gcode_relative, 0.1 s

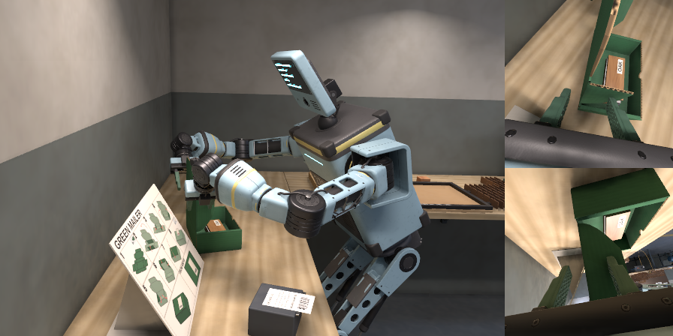R 599 -174 165, -4 76 -64, -100 -6 -1, 55. L 584 69 172, 4 -64 -77, -100 -5 -1, 55. Base. Camera 734 1325 631, -24 -94 -25, -97 24 3

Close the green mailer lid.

T1 G91 G1 X1.7 Y4.5 Z0.9 A0.3 B0.0 C0.0 S35.1
T2 G91 G1 X2.7 Y-4.2 Z1.5 A-0.4 B0.0 C-0.1 S35.1
